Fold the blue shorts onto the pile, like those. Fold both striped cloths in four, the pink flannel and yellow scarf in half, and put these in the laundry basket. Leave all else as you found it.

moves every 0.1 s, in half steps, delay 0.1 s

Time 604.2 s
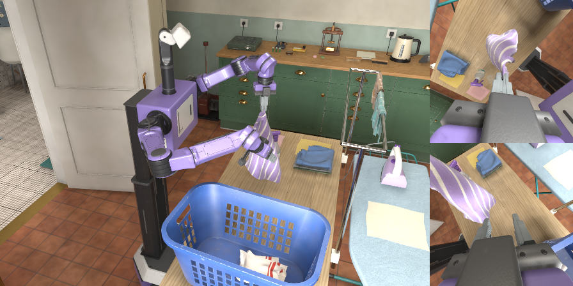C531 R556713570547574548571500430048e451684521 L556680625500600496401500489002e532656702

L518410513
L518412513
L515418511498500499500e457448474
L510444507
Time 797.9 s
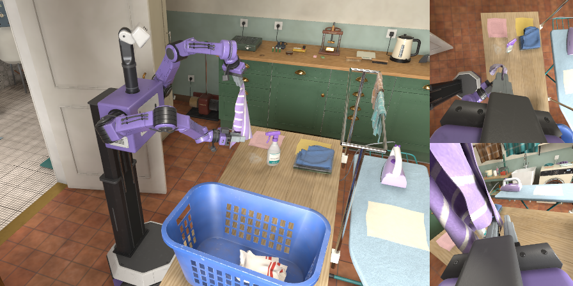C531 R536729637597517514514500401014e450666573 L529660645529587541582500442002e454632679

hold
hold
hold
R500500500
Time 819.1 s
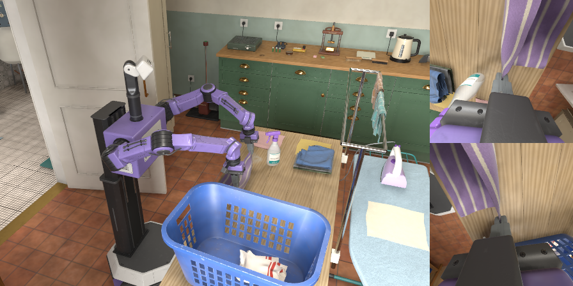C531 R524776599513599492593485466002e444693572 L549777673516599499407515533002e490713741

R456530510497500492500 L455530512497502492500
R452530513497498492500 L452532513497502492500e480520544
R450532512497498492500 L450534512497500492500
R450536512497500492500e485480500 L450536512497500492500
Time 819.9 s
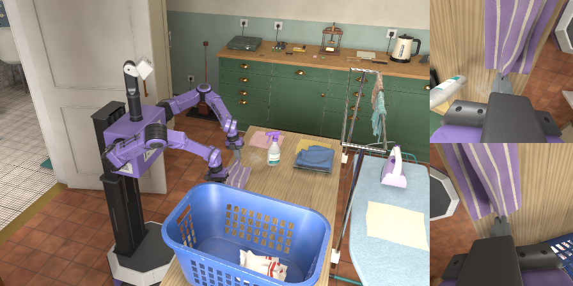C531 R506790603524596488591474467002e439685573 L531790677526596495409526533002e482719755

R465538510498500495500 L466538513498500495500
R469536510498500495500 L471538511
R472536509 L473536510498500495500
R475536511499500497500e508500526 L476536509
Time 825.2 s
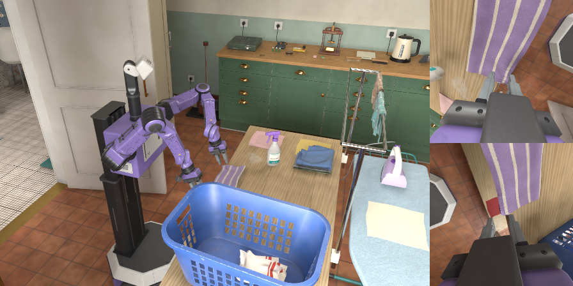C531 R480797614543588478581452466032e435677591 L512793672531595497405531510031e484718752

R494506508492508479500e509510542 L514486432495466506500e543474421
R493504506492508479500e518518528 L513486429495464506500e538476418
R493506506494508480500e525526514 L512488431495466506500e532480422
R496504505495506487500e531532481 L508492453497476505500
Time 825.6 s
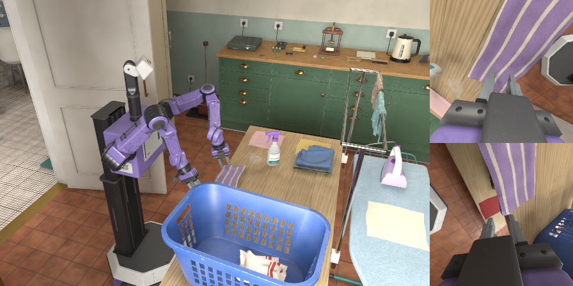C531 R479798615553580471572440465032e438679597 L515790659527596501404526487031e492714737

Re533542443 L503496479
Re533550418
Re529556412 L500500500
Re526560420 L501500498499500497503
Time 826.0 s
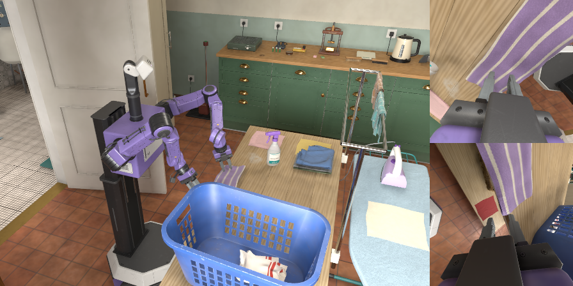C531 R478799616555577469568436464032e442685588 L516789655524597502405524479031e493713733

R500502500497504492500e522548462 L502498477499488502500
R498504504494506484500 L505496452497474505500
R497506505490508478500 L505496432497464507500
R497506505489510477500 L506496426495460506500
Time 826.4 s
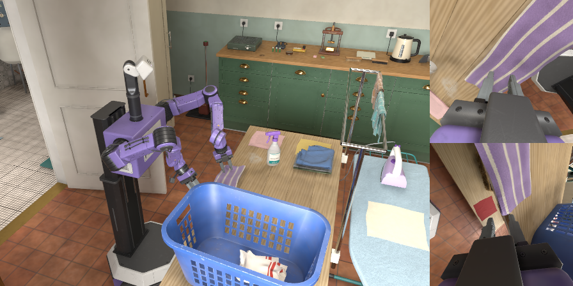C531 R478799616559573466564432464032e447694584 L516789649523597504408523469034e495711725

R500506504487510476500e519522573 L501498421495460506500e508496416
R502506505485510475503e521536560 L498500418494460508500e506502415
R502508505483508475500e521546554 L494504412494460508500e503506411
R502506505482508476500e519548549 L494504409495460506500e497506411
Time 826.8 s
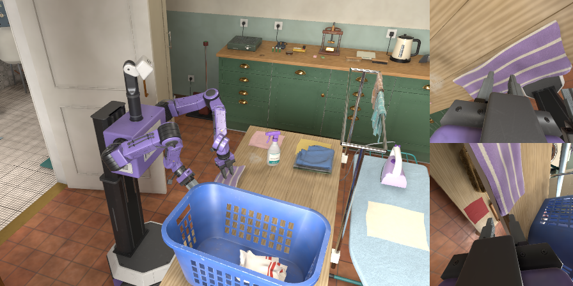C531 R478800617566562457552421466035e450697593 L517789636517598506416518448034e496711712

R501504503488506483500e519550511 L493502433496472505500
R499502502e520556467 L496500465
Re519564434
Re515570425 L500500500498500499500
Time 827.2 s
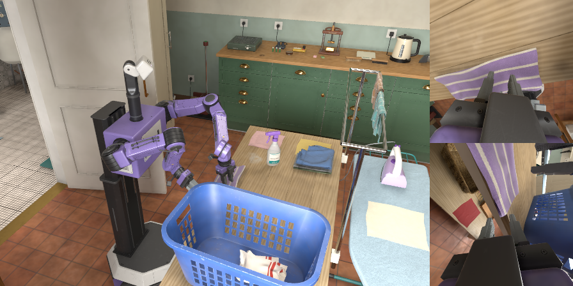C531 R478801617570550449541413471035e455710593 L516789623513599506427514433034e496712699

Re508572429
R502502501494502493500e507554470 L498502479499490502500
R502502501489504486500 L495504449498478504500
R503504503485506480500 L493508429495468506500
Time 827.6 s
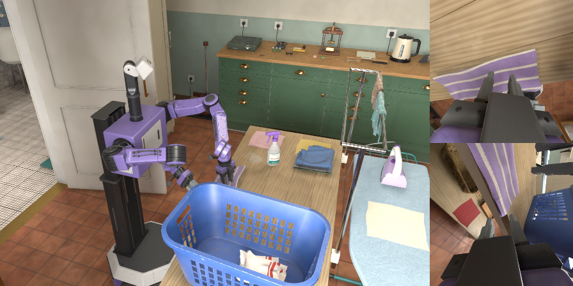C531 R479801617571548448539412472035e456720586 L516789621512599506430513430034e495712695

R503506503483508479500 L491510428495464506503
R503506503485508480500e500508577 L494510438495464506500
R503506503487508481500e499520555 L494512447495466506500
R502506501487508481500e499532539 L495514458496468505500
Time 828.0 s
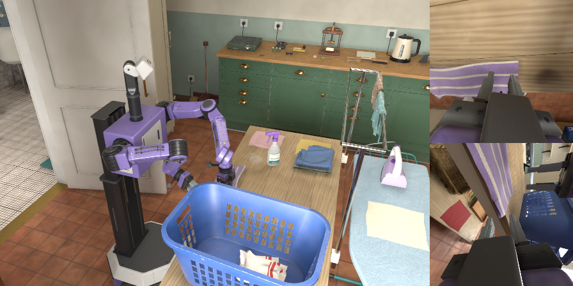C531 R479802618573534441527406479035e457720598 L514791610507600506445509417034e493714685

R503508499486508483500e501542522 L497516468496470505500
R510510493489506486500e502542505 L498526481496474505500
R520514485492504490500e503536488 L500544491497482503500
R521510483e502520486 L499540497499490502500e500524496
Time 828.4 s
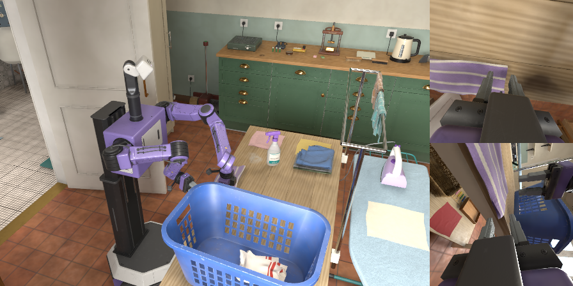C531 R480804617573520435515402487035e457729603 L514795603502600504463504407037e491719678

Re501508489 L500524500e502518501
Le502504501
hold
hold
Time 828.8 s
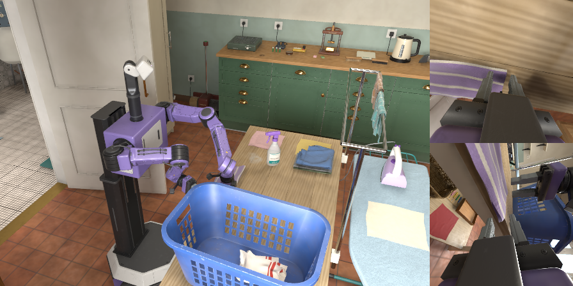C531 R483805615573517434513402488035e457730601 L514800603501600504466504406037e491721678

R508502493 L500508500
R515502487 L500516500
R519502482 L497520501
R519502482 L497520501
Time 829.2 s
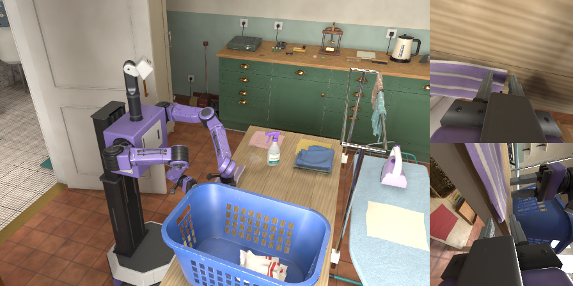C531 R484805615573518434513402488035e457731599 L514801603501600504466504406037e491721678

R519502482e500504480 L497520503
R518502484500500500495e500498485 L497520503498500499494
R513500491 L498514504
R506500496500500500495 L502506505500500500495
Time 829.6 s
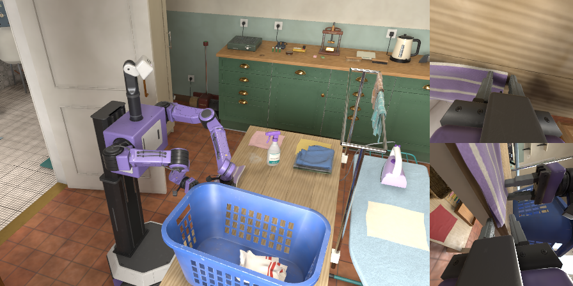C531 R488806611573518434513402488030e457731594 L513805603502600504466504406031e491723678

L502504505
R500498500500500500495 L504504506500500500493
L503504508
R500498500500500500495 L505506509500500500494
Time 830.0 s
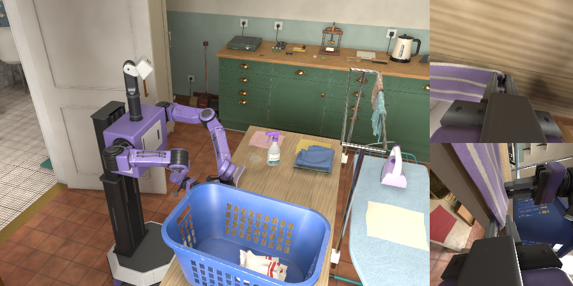C531 R488806611573518434513402488020e457731595 L513805604502600504466504406020e491723679

L503506508
R502500501500500500495 L503506508500500500496
R502498501 L503506508
R502498501500500500497 L503506508500500500497
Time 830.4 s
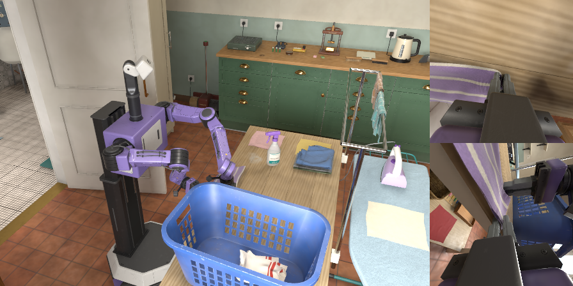C531 R488805611573517434513402488010e457731595 L514805605502600503466504406010e492722680

L505506509
R500500500500500500495 L505506509
L505506509
R500502500
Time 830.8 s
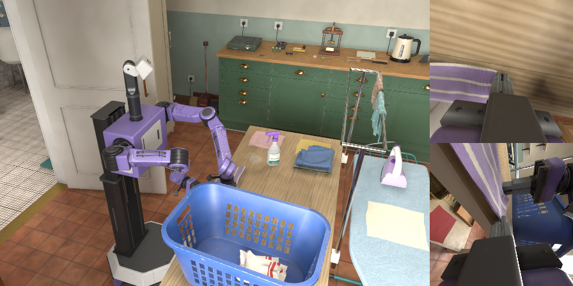C531 R488805611573517434512401488002e457730595 L514805606502600503466503406006e492722681

L504506506
hold
hold
hold
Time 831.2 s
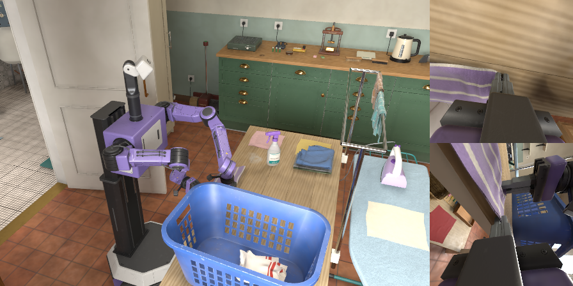C531 R488805611573517434512401488002e457730595 L514805607502600503466503406006e492722681

hold
hold
hold
R500500500499498502500 L501504503
R500488500491496509500 L503492503499500502500
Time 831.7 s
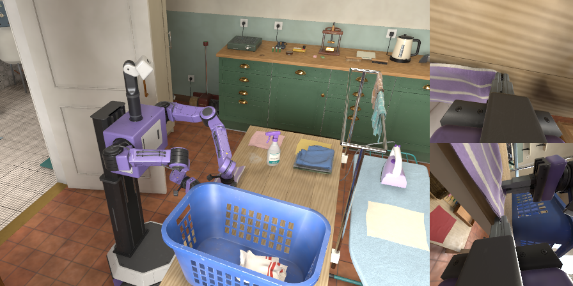C531 R488805611574517434512401489002e457730595 L514805607502600503466503406006e493722681

R501472503483494518500 L503478503497500503500
R502460505477492522500 L503466503495500502495
R503458508474492523500e498462499 L501460507493500501500e509482524
R502458510474490523500 L502460510493500501500e509484528
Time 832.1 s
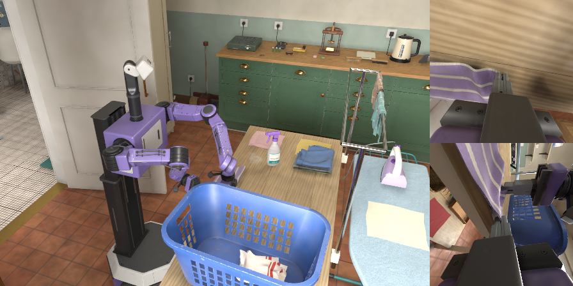C531 R489799612574518436524403500002e457727593 L515801608500600501466501406002e493720683

R505460513474488523500e497464503 L504462511494500504500e507486532
R508460517473488521500e497464503 L506464516494500504500
R507462519473488521500e497470503 L505464518494500504500
R507462523472486522500e496474498 L506464520493500501500
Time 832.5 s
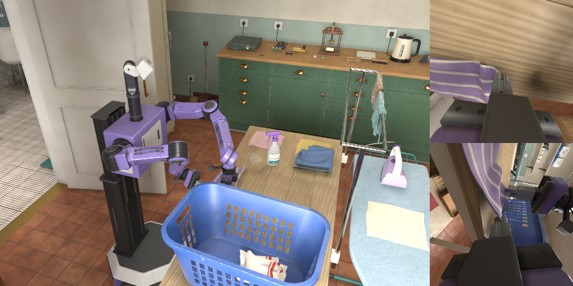C531 R490792614576518438537409518002e457720593 L515794610499600496466496406002e495717689

R508464526472484522500e496474498 L507466523495500502500
R510464527473484521500e496476494 L510468527495500502500
R511466529473482521500e496482494 L512468527494500504500
R512468532471482520500e497484497 L511470529494500504500
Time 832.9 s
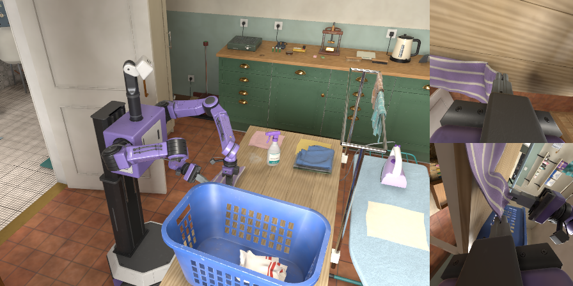C531 R491784620580519443547421540002e456715592 L517786615497600492466491406002e496713698

R513470534471480520500e497488497 L510472531494498504500
R514472537471480520500e497490497 L510474535493500501500
R515472540471478520500e497492497 L512476536493500501500
R514474542469478519500 L513478539494500504500
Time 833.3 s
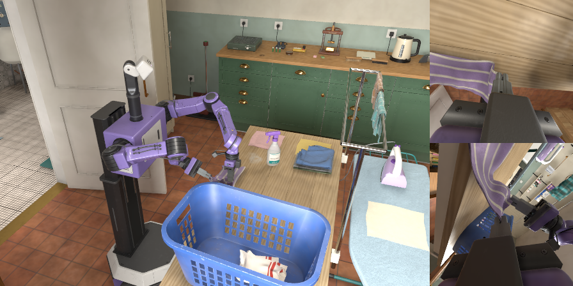C531 R494779626584520450550437560002e455712591 L519781621496599487466487407002e496711707

R515478544467476518500 L515478540494500504500
R517482545467476518500 L514480542494500504500
R517484545468476516500 L516482542493500501500
R516484547466474515500e503516495 L515486544493500501500
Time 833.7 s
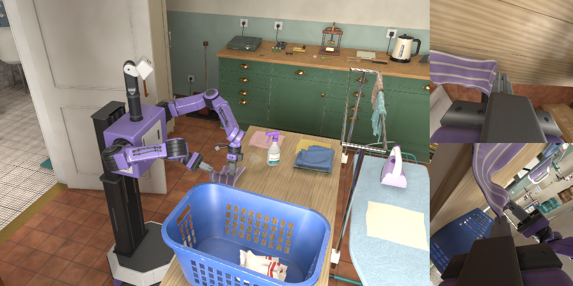C531 R497775635589521459546457578002e456714590 L522778629494598483466482408002e496710716

R515488549467474514500e503514499 L517490545494500504500
R517490550467474514500e503512499 L517492545494500504500
R517492550467474514500e503514499 L517494545494500504500
R517496550466472513500e501508507 L517496545493500501500
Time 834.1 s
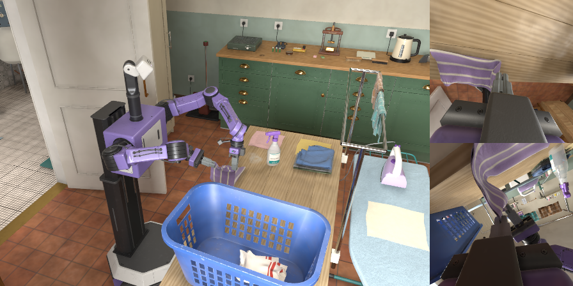C531 R500773644593521469535479591002e456717590 L525776638492597479467478408002e495711725

R517500550465472510500e500500513 L514498546493500501500
R516502551465474508500 L514500546495500502500
R517502550467474509500 L516502547494500504500
R515506549467474509500e497484525 L517504545494500504500e491518540
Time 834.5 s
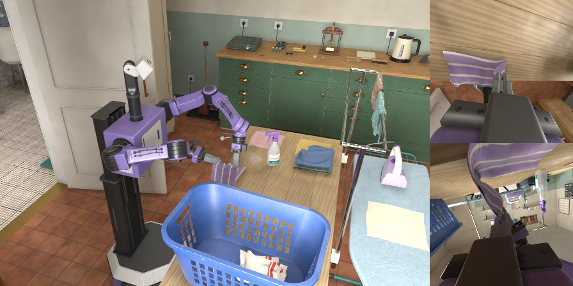C531 R504773653596521480520502598002e456716594 L528776646491596475467473409002e493713733

R516508547465474508500e500498515 L516506542492500503500e491524540
R514510546464474506500e502514510 L514510542493500501500
R515514544466476506500e503522508 L514512542495500502500
R516514542467476505500e503522508 L515516540495500502500
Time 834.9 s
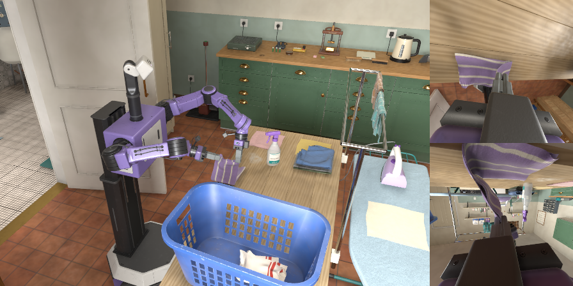C531 R507775662597522491504525597002e456717597 L531777654489595471467469411002e491717740

R514518542467476505500e503524508 L514516537495500502500
R513520539466476502500e503524503 L512518536492498503500
R512522536466478502500e502524510 L512518536
R513522534467478500500e501520512 L511520534495500502500
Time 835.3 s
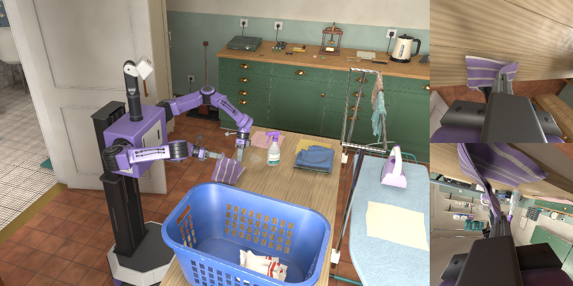C531 R509779670597523500489545589002e457722598 L533781661488594467469465412002e489720746

R511524534467480500500e501522507 L510522531495500502500
R510526531467480500500e501526507 L511524529494500504500
R511528529467480500500e501528507 L510524527492500503500
R510530527468482498500e500524509 L511526525493500501500
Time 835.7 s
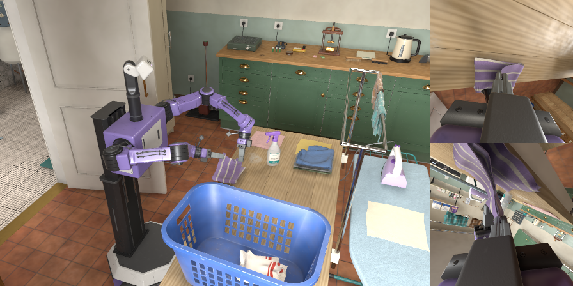C531 R512783676597524507479563575002e457727600 L535785667486592463469461413002e487723749

R508532526468482498500e500526509 L507528523493500501500e495512511
R507532523469482497500e498528508 L506528520495500502500e492514512
R507532519469484497500e498528508 L506528520495500502500
R506534516469484497500e498528504 L505532518495500502500
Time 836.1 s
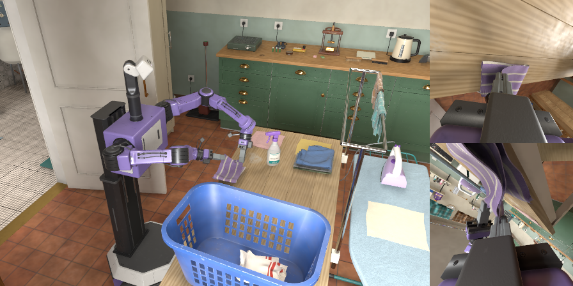C531 R513789680596524513473577558002e457732602 L537790671485590460469457415002e486725751

R504532515470486497500e497526505 L505530513495500502500
R502522510478490499500e498518504 L503520508495500502500
hold
hold
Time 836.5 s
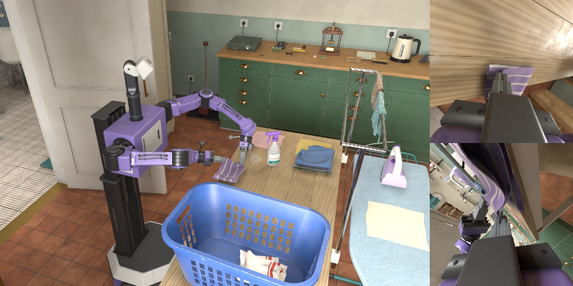C531 R514794682596525516471585544002e456735603 L537795673484589457470454416002e485727752

hold
hold
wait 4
R498510499490496498500 L500508500497500501500
R496520498479494497500e498510504 L502518501492500503500
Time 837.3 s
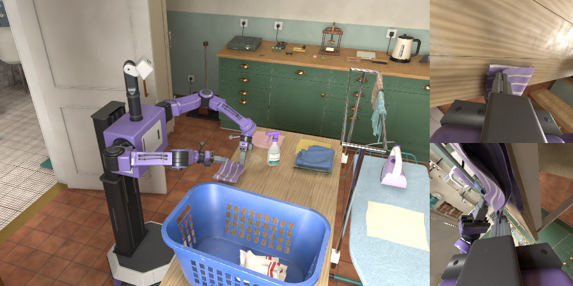C531 R514794682596525516471586543002e456735603 L537795673484589457470454417002e485728752

R495528497471492496500e497520501 L503526503489500504500
R495530497471492496500e497520501 L503528503488500503500
R495530497471490496500e497522501 L503528503488498503500
R494526499473490496513e497522497 L502526501489498504500
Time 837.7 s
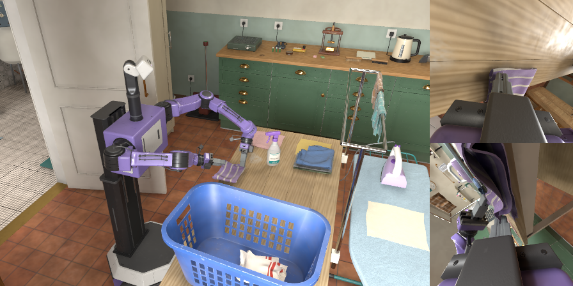C531 R513800682595525517472593525002e456739603 L538800674482585450471447420002e485731752

R495516497481494498500e498516495 L502516501492500503500
hold
R498500499
R497498501
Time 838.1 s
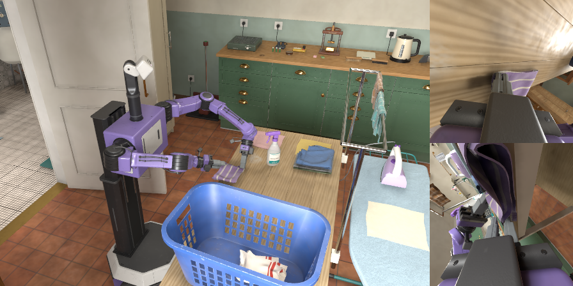C531 R512802681595525517472595516015e456741603 L538802674481583447471444422002e485732752

R489496499
R480494495 L500500500
R474494495
R470492493500500500503
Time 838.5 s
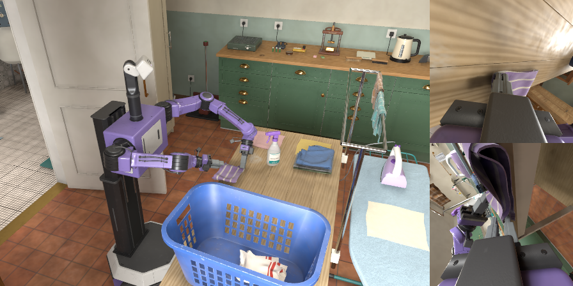C531 R510801681595526517472595516015e456741602 L538802674481583447471444422002e485732752

R469492495
R469492495
R479496497e500508491
hold
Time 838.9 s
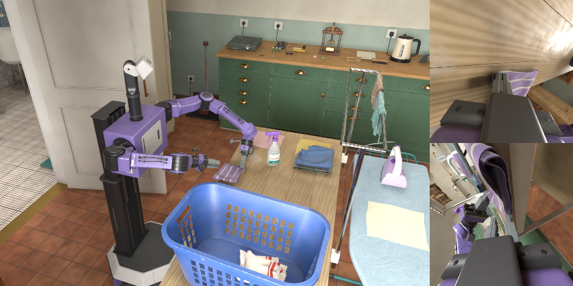C531 R504800680595526517472595516018e456741600 L538802674481583448471444422002e485732752

hold
hold
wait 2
R496498498 L498500499500500500510
R494498499 L498498499500500500513
